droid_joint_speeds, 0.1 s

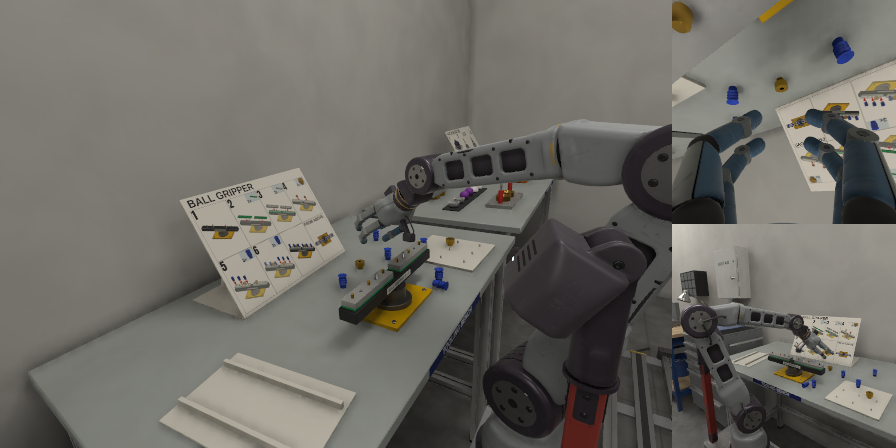R joints 19 -25 128 1 30 -79, 706 -132 123, 70 -23 -67, 43 89 15, 47, tips 19 -31 147, 18 31 146, -18 31 147, -18 -31 147. Torso joints 113. Base. Camera 254 590 424, 59 -75 -30, -80 -60 -8

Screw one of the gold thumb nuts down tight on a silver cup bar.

[0.00, 0.00, 0.00, 0.00, 0.00, 0.00, 0.63, 0.000, 0.000, 0.000, 0.000, 0.000, 0.000, 0.000, 0.000, 0.000, 0.000, 0.000, 0.000, 0.000, 0.000, 0.000, 0.00]
